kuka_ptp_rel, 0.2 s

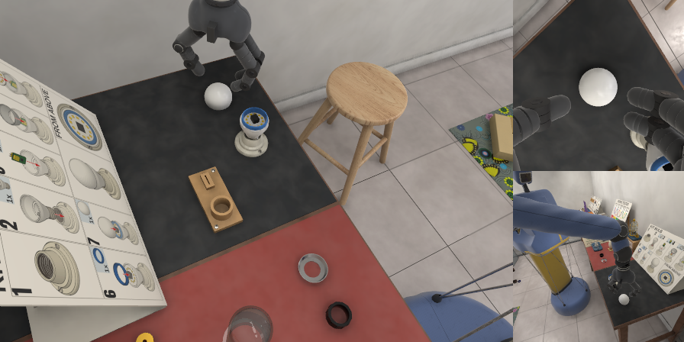R joints 108 21 -126 83 -63 20 -36, 891 -143 76, 0 0 -100, -99 -13 0, 60, tips 0 -42 167, 15 40 169, -15 40 169. Torso joints 647. Camera 639 402 664, 14 -53 -84, -92 -39 9

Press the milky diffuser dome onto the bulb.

PTP_REL {A1 -0.83, A2 -0.07, A3 -0.15, A4 -0.43, A5 0.45, A6 -0.50, A7 -0.18}
